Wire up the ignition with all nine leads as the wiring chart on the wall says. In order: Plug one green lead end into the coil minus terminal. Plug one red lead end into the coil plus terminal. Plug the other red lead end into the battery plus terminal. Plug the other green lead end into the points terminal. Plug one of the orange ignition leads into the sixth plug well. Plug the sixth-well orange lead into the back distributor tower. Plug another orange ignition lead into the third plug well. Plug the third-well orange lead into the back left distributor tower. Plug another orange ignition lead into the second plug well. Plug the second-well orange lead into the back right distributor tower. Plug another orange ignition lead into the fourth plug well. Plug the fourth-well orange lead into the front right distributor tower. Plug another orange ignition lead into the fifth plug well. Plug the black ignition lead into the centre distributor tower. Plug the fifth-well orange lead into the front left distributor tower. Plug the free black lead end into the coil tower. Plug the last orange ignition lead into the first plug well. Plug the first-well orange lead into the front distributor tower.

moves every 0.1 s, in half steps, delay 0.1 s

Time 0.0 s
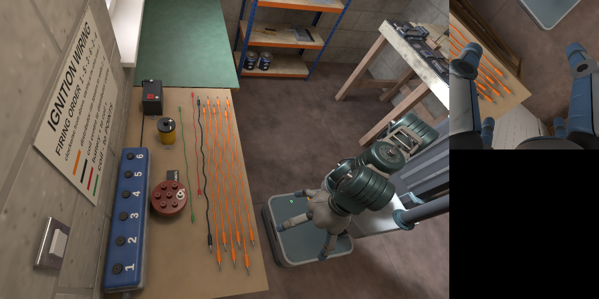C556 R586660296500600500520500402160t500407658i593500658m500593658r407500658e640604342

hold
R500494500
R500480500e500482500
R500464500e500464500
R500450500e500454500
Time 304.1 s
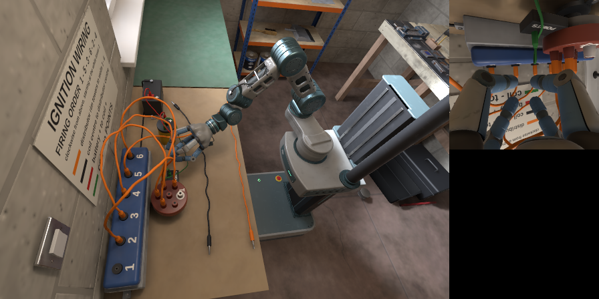C556 R483683363424535446513426434034t500473658i527500657m500526657r474500657e571603417

R579496460483518452500
R561494447482522449500
R551492445482526449500
R552492443482528449500
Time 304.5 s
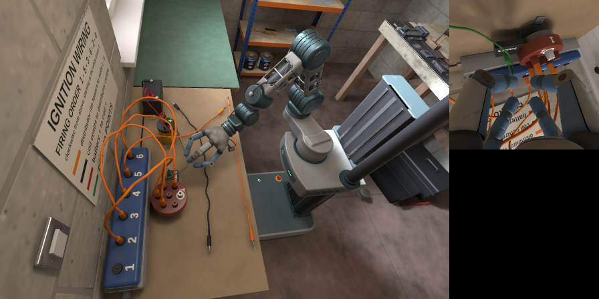C556 R497682354431553450478420445034t500473658i527500657m500526657r474500657e583595413

R550492442484532450500
R547494443488532452500e519496483
R541498442489534453500
R536500444489536453500
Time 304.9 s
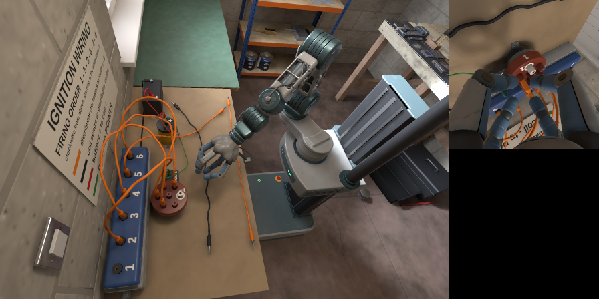C556 R507681343442570459440429462034t500473658i527500657m500526657r474500657e587593410

R528506442490538455500
R521510443492540456500
R515512445496542458500
R508516446497544461500
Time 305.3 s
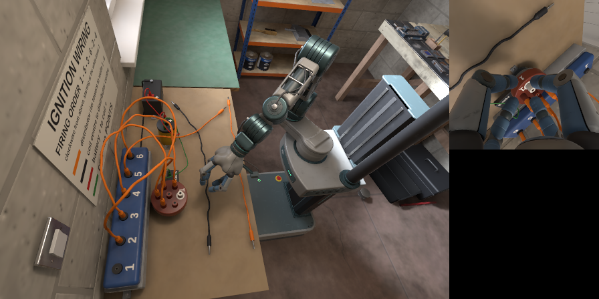C556 R512683331456585469414451487034t500473658i527500657m500526657r474500657e581594400

R505520444499544462500
R504520446500546462500
R502520445502546463500
R502520445503546466500
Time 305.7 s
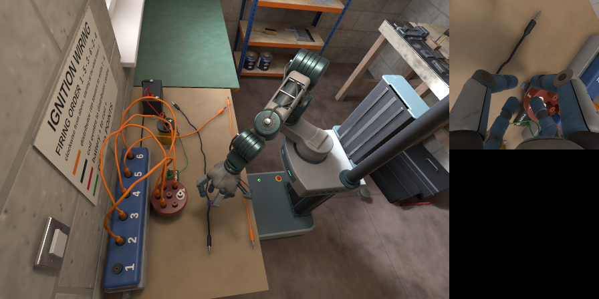C556 R514687320473594481405476518034t500473658i527500657m500526657r474500657e572599386

R502520445506548469500
R504520446508550470500
R503522444512550470500
R502528445513548473500
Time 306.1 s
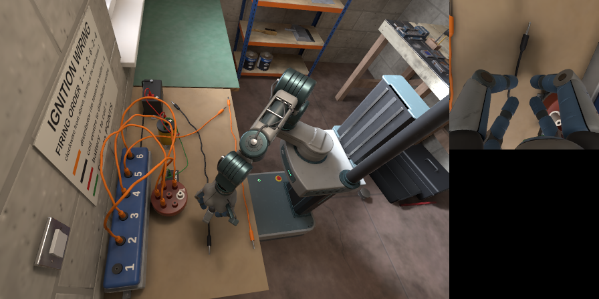C556 R515692309490599493413495549034t500473658i527500657m500526657r474500657e561606370

R503552444510538480500
R505576447506526487500
R507578459503514493500
R505562471e487540467
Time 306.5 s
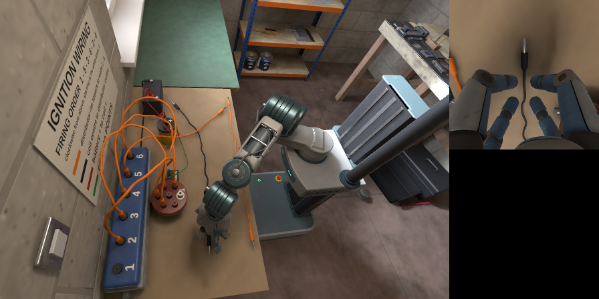C556 R516705299501600501425500566034t500473658i527500657m500526657r474500657e554616355

R501534485
hold
hold
hold
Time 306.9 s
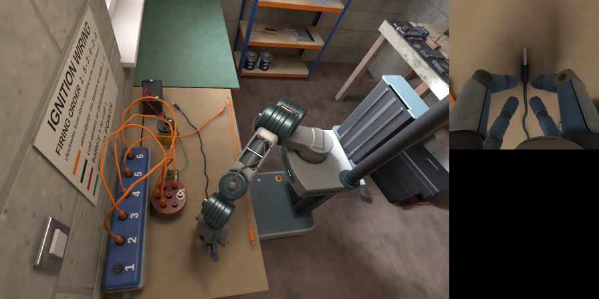C556 R516709297500600500425500566034t500473658i527500657m500526657r474500657e553619353

R502518501
R500536500499500502500
R500540500
R499532502
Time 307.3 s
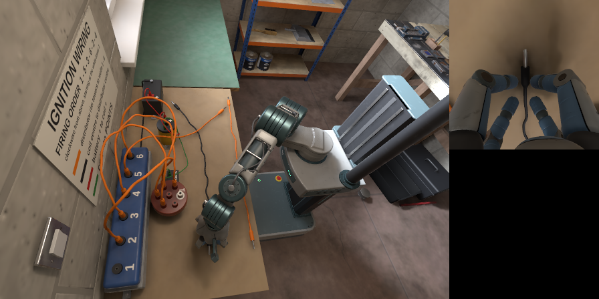C556 R516715297500600500425500566034t500473658i527500657m500526657r474500657e553621352

R499524502
R500520500
R500512500
hold
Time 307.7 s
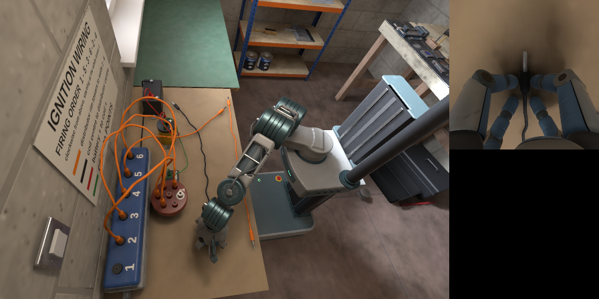C556 R516719297500600500425500566033t500474658i527500657m500526657r474500657e552623351

hold
Rt500505500i495500500m500495500r504500500
hold
Rt500506500i495500500m500495500r504500500
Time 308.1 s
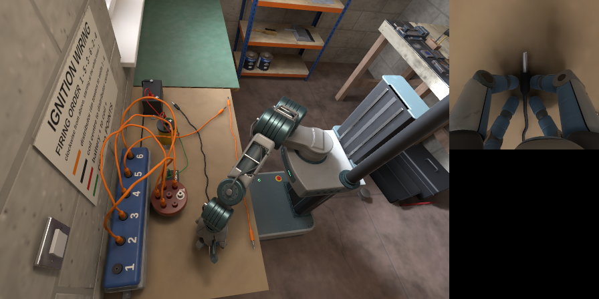C556 R516719297500600500425500566027t500477658i524500658m500523658r476500657e552623352

Rt500506500i499500500m500495500r504500500
Rt500500499m500495500r504500500
Ri500500499m500495500r504500500
Rt500499499m500494499r504500500
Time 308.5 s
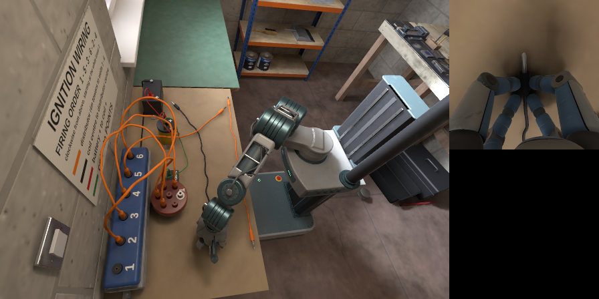C556 R516719297500600499425500566021t500478657i524500658m500518658r481500657e552623352

Rm500495500r504500500
Rm500495500r505500500
Rm500495500r505500500
Rm500494499r506500499
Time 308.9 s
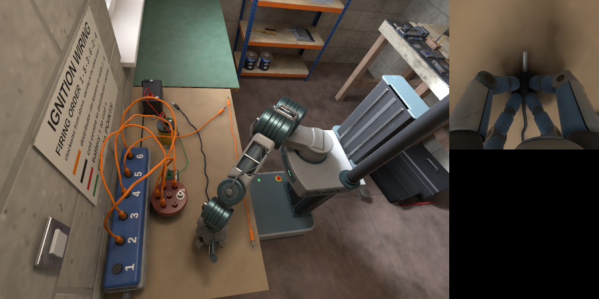C556 R516719297499600500425500566019t500477657i524500657m500515659r483500658e552622352

Rm500493499r507500499
Rm500492499r508500499
Rm500495498r504500498
Rt500509497i487500495m500483491r516500491
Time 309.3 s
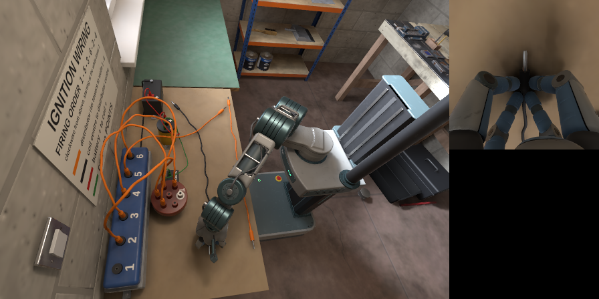C556 R516718297499600500425500567018t500478657i524500657m500514660r485500660e552622352

Rt500517492i475500487m500472481r528500482
R503506499t500521488i469500481m500465474r535500475
Rt500519490i473500484m500466477r533500478
Rt500514493i479500489m500472482r527500483
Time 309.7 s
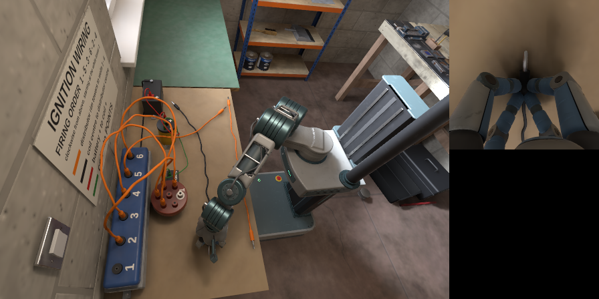C556 R516719297499600500425500566012t500482656i519500655m500513658r486500658e552622352

Rt500510495i485500492m500478486r522500487
R503496499502496501500t500506498i490500496m500483491r516500492
R503480499504494506500t500502499i496500499m500489495r510500495
R500460500507486517500
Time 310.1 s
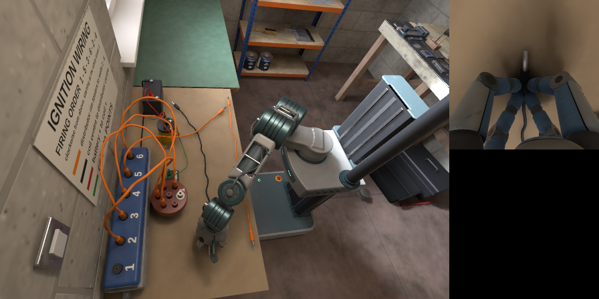C556 R516717297498600501424497565014t500480657i520500656m500513659r486500659e553622351

R497448505513478528500i495500498
R492440512518472535500
R488432516524470538500
R481426522527470540500
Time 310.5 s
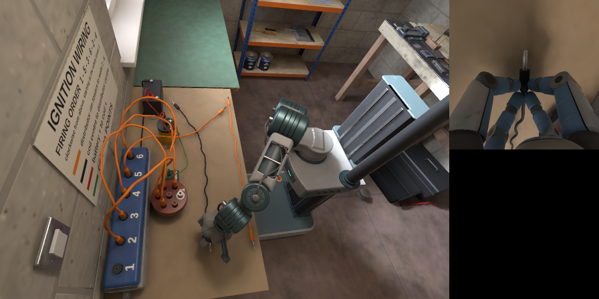C556 R514705299475596509417474549014t500480656i521500657m500513659r486500659e563615349

R478424523532470540500
R474426525535470539500
R473428529537472538500
R469434532537474538500
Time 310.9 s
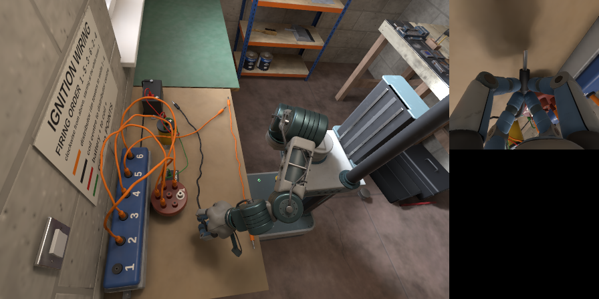C556 R508690305448583521420444522014t500480656i521500657m500513659r486500659e571610344

R467442533540476537500
R462448533543478536500
R459456534543480536500
R457464535543482534500
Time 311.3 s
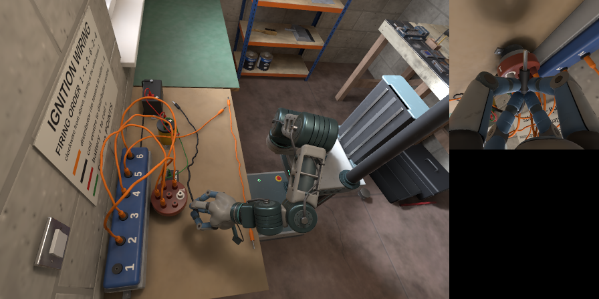C556 R500679312426560531435424491014t500480656i521500657m500513659r486500659e575610339

R456472536546484533500
R458484533544486532500
R457494530542488529500
R460498527539492525500e486522447
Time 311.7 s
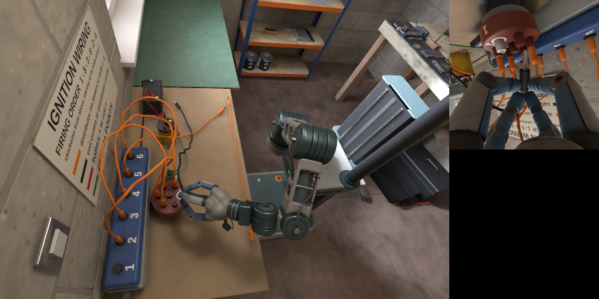C556 R490674319412532536455420461014t500480656i521500657m500513659r486500659e573616333

R471502519526496519500e488506437
R485504508516496512500e494500444
R488504507512498508500e494502453
R487504509512500508500e494504448
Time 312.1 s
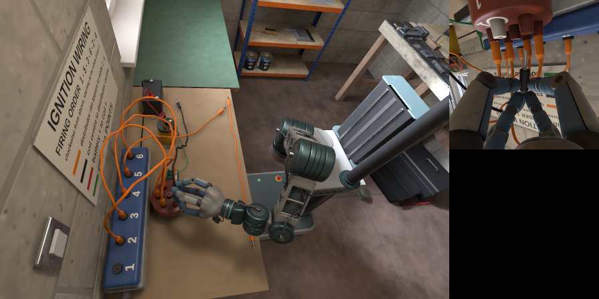C556 R485674322409517537464423448014t500480656i521500657m500513659r486500659e571617322

R488506506512500508500e495508446
R488506503510498507500e495512446
R488504507510498507500e497514452
R489508510513500506500e499524460
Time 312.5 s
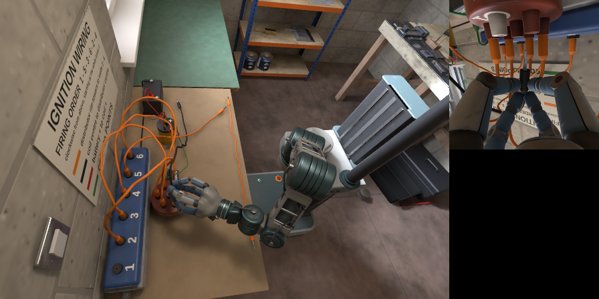C556 R482675323408509538469425442014t500480656i521500657m500513659r486500659e570619311

R489510510513500506500e501534470
R483512512512500508500e502544481
R485510513510500507500e502540492
R491506509506500505500e498522499
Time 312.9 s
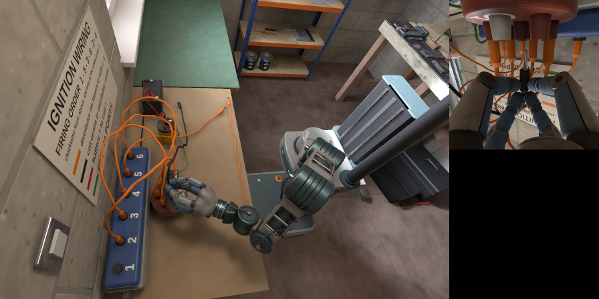C556 R480677325407501538473429435014t500480656i521500657m500513659r486500659e570626306

Re500510500
R498500504
hold
hold
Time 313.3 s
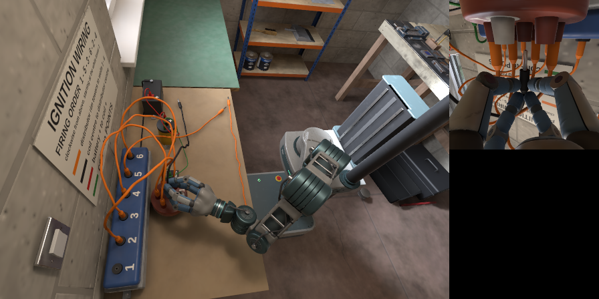C556 R479677325407500538474429434014t500480656i521500657m500513659r486500659e570628306

hold
hold
R498502499504500495500
R498506499506500492500
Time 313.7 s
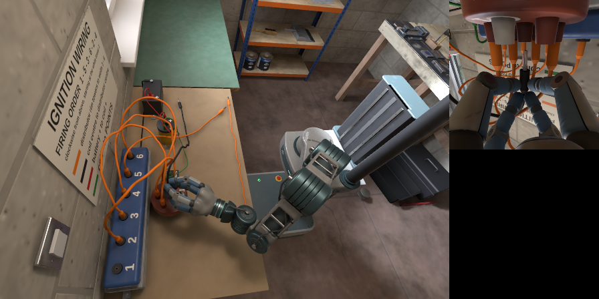C556 R479677325407500538473430434014t500480656i521500657m500513659r486500659e570627307

R498508499
R500510500
R500512500
R500512500
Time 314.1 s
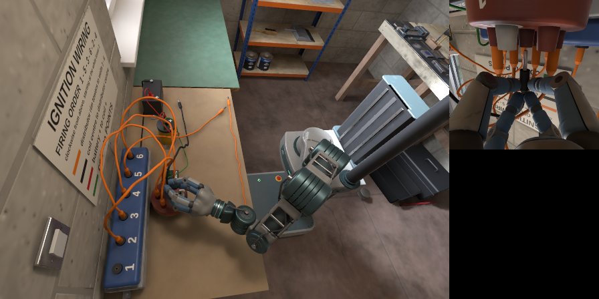C556 R479680325407502538471432433014t500480656i521500657m500513659r486500659e570628306

R500514500
R500518500
R500520500
R500516500
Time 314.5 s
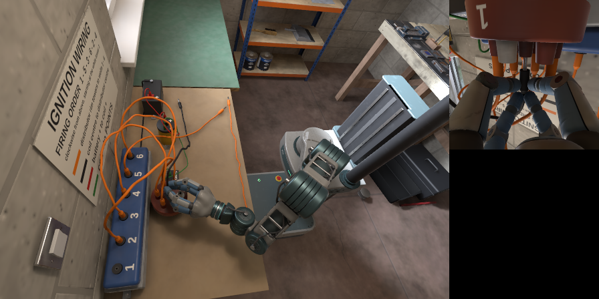C556 R479683325407502538471432433014t500480656i521500657m500513659r486500659e569631305

R499514502
R499510502
hold
hold
